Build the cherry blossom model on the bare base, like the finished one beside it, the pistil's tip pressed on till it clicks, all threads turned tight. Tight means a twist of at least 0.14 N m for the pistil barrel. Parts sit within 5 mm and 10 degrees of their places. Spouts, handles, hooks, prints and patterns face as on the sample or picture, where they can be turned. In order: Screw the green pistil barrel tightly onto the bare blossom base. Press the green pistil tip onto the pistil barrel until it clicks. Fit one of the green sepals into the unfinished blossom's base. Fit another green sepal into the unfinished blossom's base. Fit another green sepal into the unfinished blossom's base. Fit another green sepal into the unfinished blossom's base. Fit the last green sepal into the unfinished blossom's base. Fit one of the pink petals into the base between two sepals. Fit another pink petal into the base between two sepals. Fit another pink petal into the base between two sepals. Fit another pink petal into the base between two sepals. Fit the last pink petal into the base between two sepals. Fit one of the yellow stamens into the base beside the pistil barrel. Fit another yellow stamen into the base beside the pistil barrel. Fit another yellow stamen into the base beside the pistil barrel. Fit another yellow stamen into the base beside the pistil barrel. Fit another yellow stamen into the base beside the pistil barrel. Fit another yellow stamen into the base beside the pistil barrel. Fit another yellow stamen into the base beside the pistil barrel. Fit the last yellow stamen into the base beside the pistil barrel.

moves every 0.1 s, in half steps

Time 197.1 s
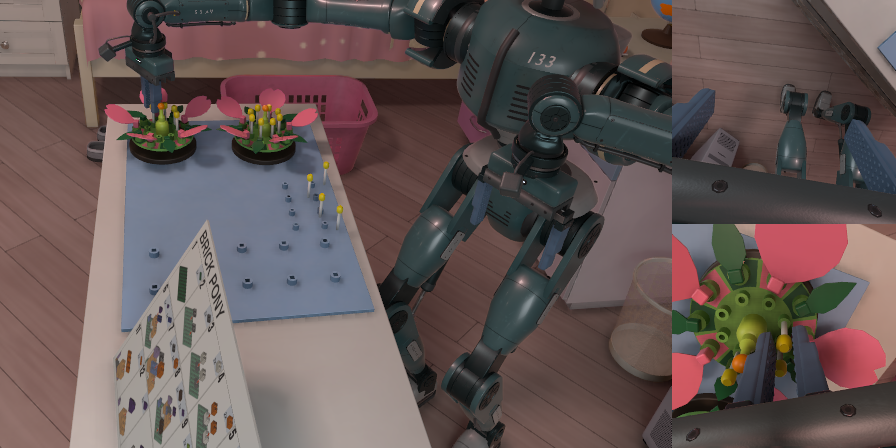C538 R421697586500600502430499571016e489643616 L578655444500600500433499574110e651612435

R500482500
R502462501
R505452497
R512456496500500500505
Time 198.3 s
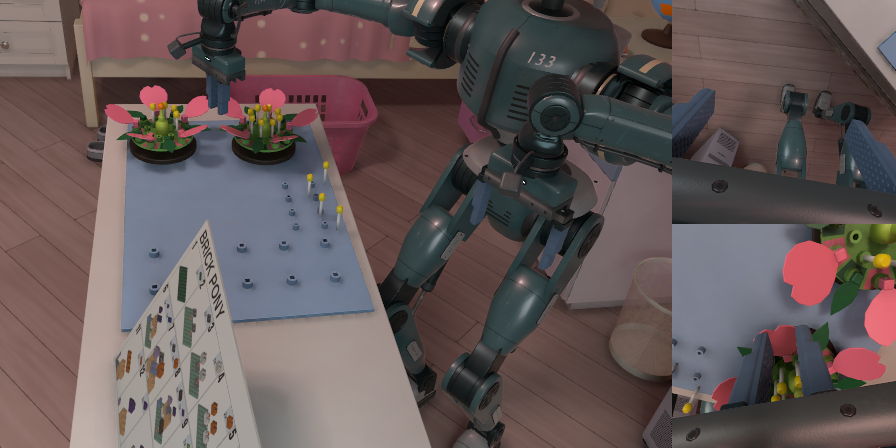C538 R461684567499600501430499571021e496640631 L577655444500600500433500574110e650612435

R624510438
R621514439
R624524438499500497500
R621532439e483514463
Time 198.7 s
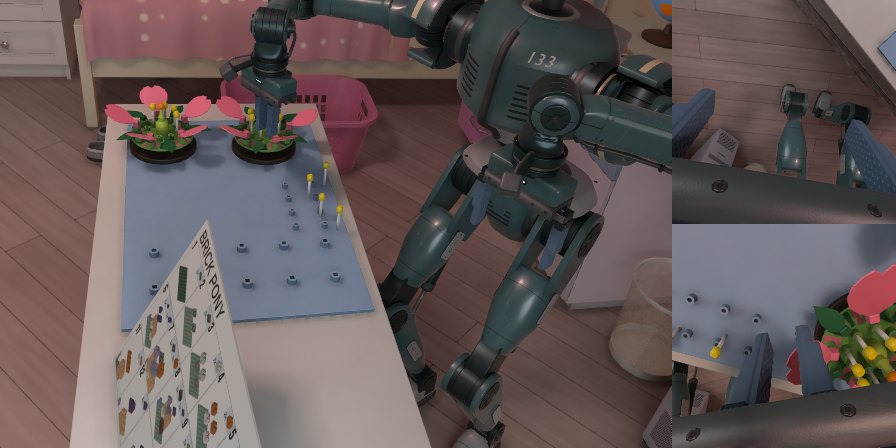C538 R487687554500600501430499571021e494643628 L578655444500600500433500574110e650612435

R616542444e482520454
R601548449
R573546463
R546536477498500499500
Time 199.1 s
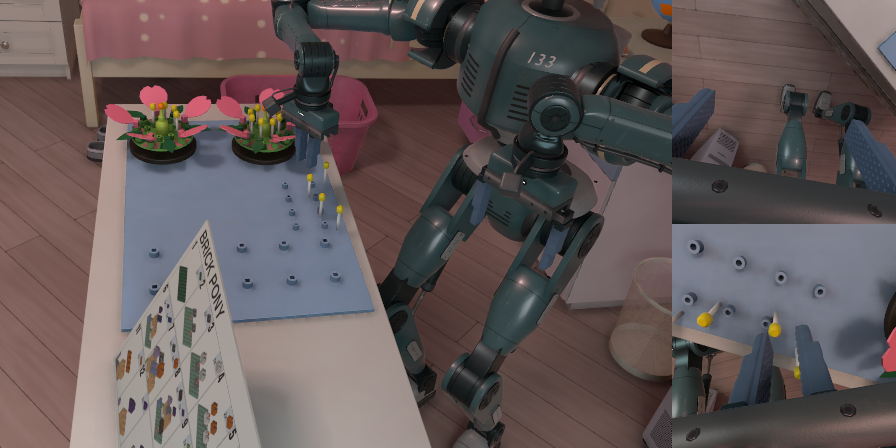C538 R505696545500600500430500571021e491648618 L577655444500600500433500574110e650612435

R520520490
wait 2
R500500500
hold
R500510500
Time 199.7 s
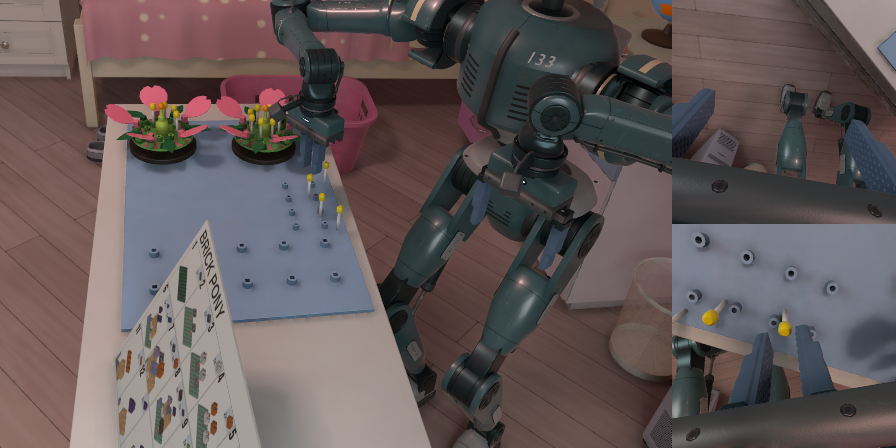C538 R507698544500600500430501571021e491650617 L577655444500600500433499574110e651612435

R500522500501500498500
R500528500
R500526500
R500520500
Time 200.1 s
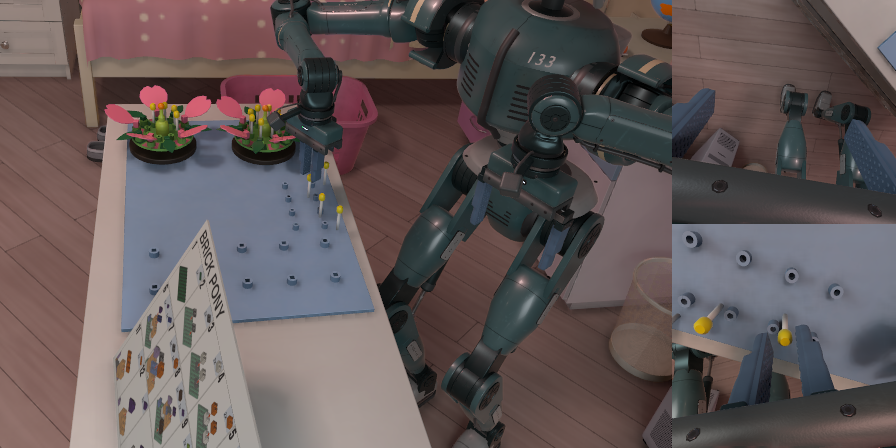C538 R507703544501600500430501571021e491651617 L577655444500600500433499574110e651612435

R500512500
hold
hold
R500500500500500500479
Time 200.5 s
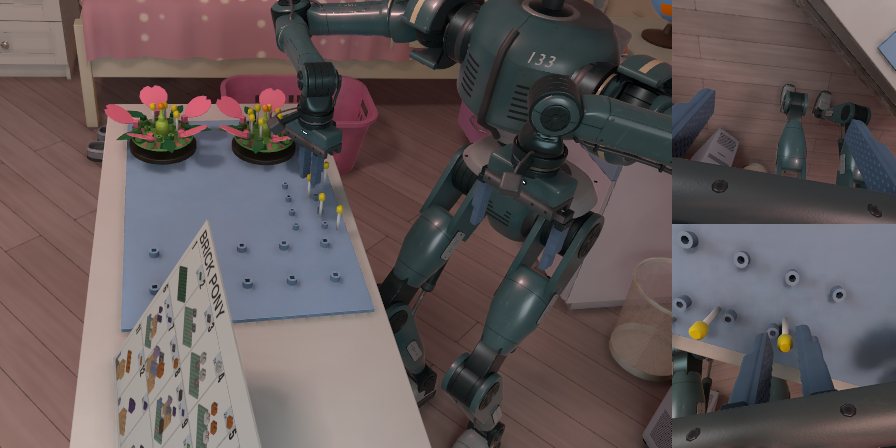C538 R507704544501600500430501571021e491652617 L578655444500600500433499574110e651612435

hold
hold
hold
hold
hold
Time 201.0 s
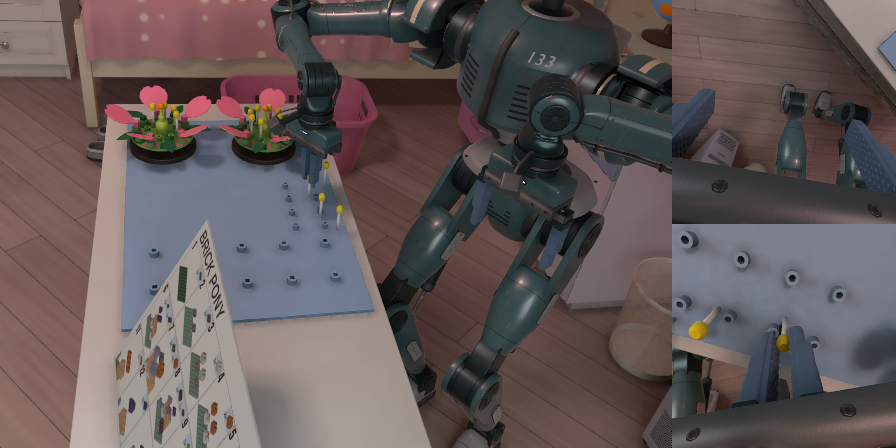C538 R507704544501600500430501571011e491652617 L578655444500600500433499574110e651612435

R499476502
R497452503
R483432507
R463422515
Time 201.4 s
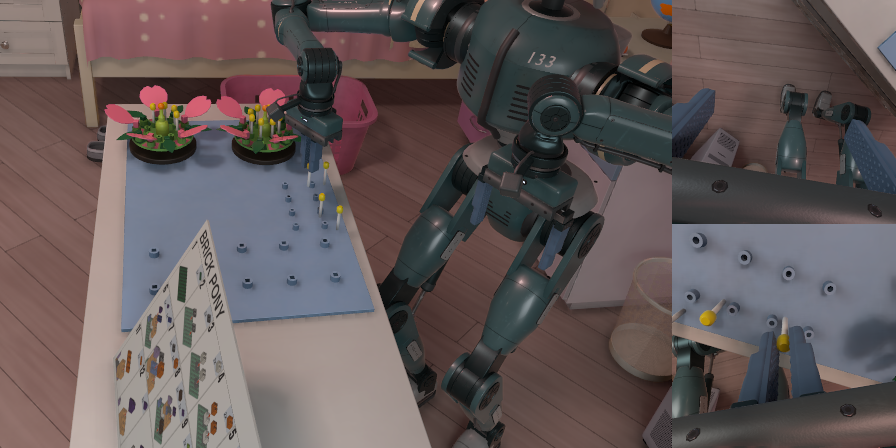C538 R506696545501600500430501571011e491649618 L578655444500600500433499574110e651612435

R432420528
R405420540
R387430549
R380444551
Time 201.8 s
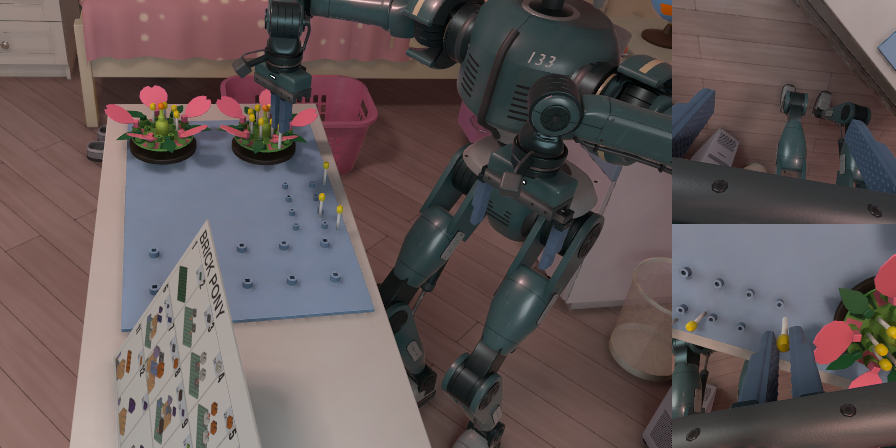C538 R487679552502600500430501571011e493642625 L578655444500600500433499574110e651612435

R378464550
R376482549501500503500
R375502551
R376516549
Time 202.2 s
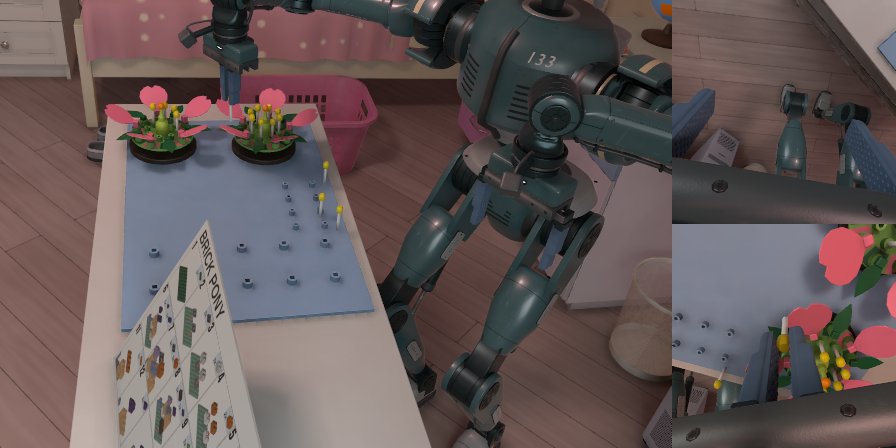C538 R462675563502600500430501571011e493640627 L578655444500600500433499574110e651612435

R377532547
R384546546
R405556538
R430556527
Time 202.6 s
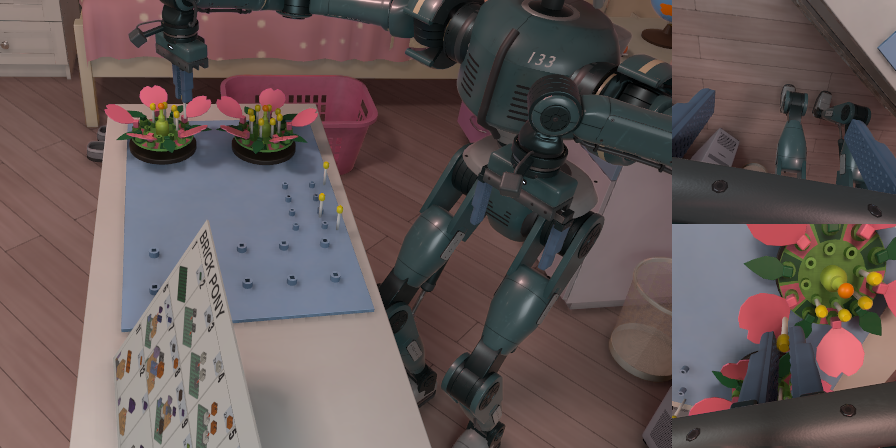C538 R438683573502600500430501571011e491641623 L577655444500600500433499574110e651612435

R460548514
R482536504501500504500e499502497
R494520500
hold
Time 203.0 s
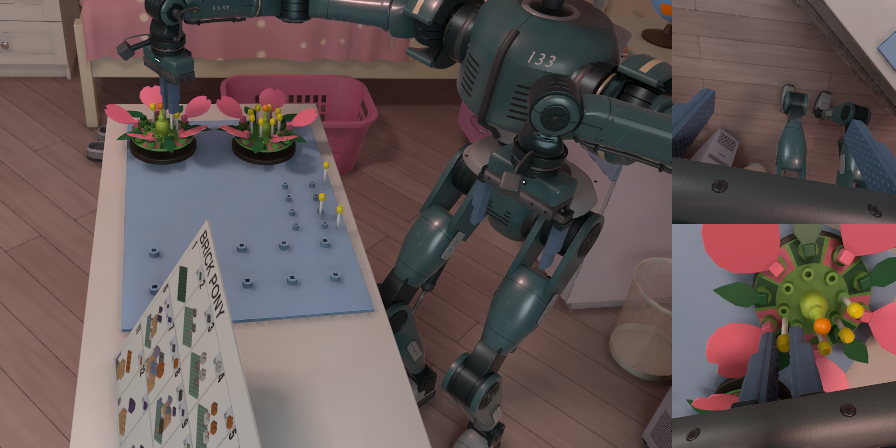C538 R433690575500600501430499571011e491642621 L577655444500600500433499574110e651612435

R500502500
hold
hold
R499504497501500498500
R499508496
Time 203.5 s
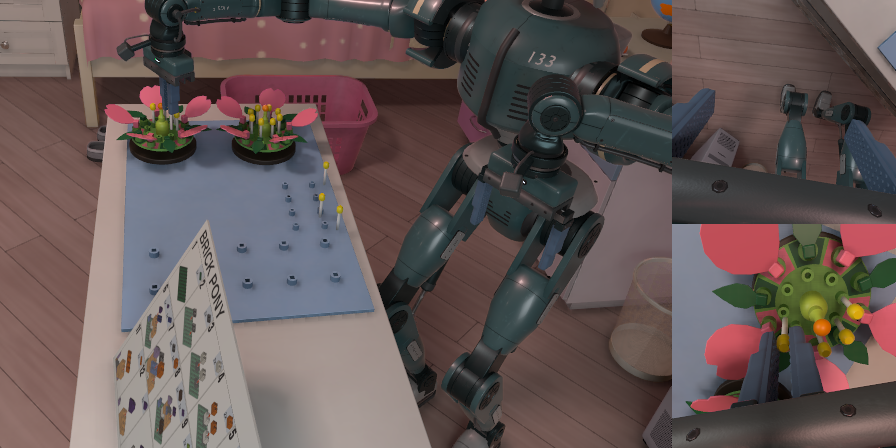C538 R433691575500600501430499571011e491642621 L578655444500600500433499574110e651612435

R499510496
R499510497
R500510500
R500512500
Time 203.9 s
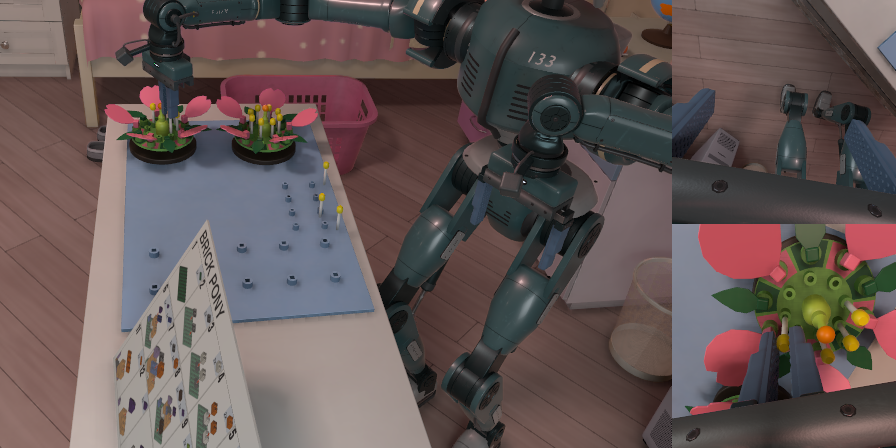C538 R433693574501600501430500571011e491643620 L578655444500600500433499574110e651612435

R500512500
R500510500
R500510500
R500510500
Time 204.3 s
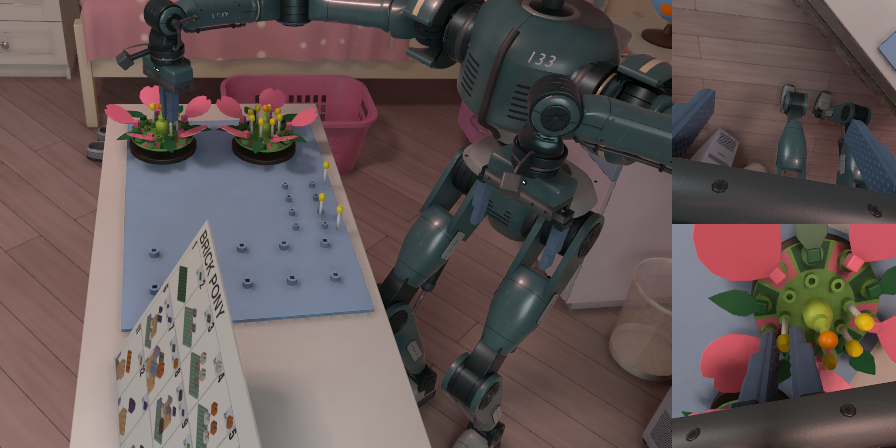C538 R433695575500600501430500571011e491644620 L578655444500600500433499574110e651612435

R500510500
R500512500
R500512500
R500512500
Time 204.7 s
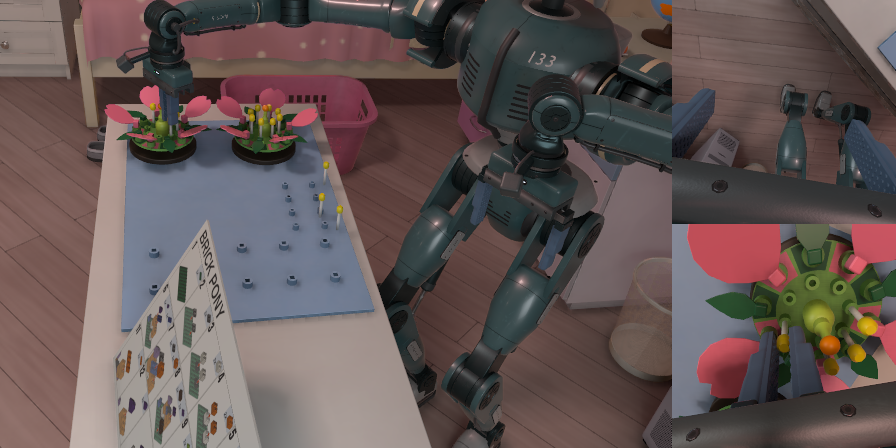C538 R433696575500600501430500571011e491644620 L578655444500600500433499574110e651612435

R500516500
R500520500
R500502500
hold
